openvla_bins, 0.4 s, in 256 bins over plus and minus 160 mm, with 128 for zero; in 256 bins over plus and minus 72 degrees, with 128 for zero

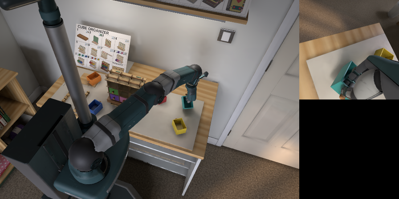R 240 -23 1334, -8 6 99, 7 100 -5, 0, tips 15 41 123, 20 55 125, 4 56 125. Base. Camera 1108, 3 -65 -76

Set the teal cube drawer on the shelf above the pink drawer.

129 117 115 128 128 128 0 128 128 128 128 128 128 128 128 128 128 128 128
